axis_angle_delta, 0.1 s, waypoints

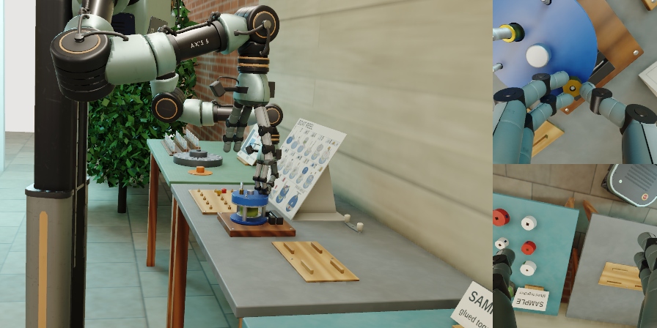R 384 -371 348, 3 0 -100, -50 87 -1, 126, tips 0 -75 146, 12 74 147, -12 74 147. L 432 316 124, 0 0 -100, 54 84 0, 8, tips 0 13 144, 12 -14 147, -12 -8 145. Base. Camera 407 -1477 519, -2 98 -18, 100 4 7

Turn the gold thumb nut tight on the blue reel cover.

right position: -0.1 0.1 0.1; thumb: 0.0 0.0 0.0; index: 0.0 0.0 0.0; middle: 0.0 0.0 0.0
left position: -0.3 0.1 0.0; rotation: 0.87 0.27 0.40 0.1; gripper: 0.0; thumb: 0.0 0.1 0.0; index: 0.0 0.1 0.0; middle: 0.0 0.1 0.0
base: 0.0 0.0 0.0
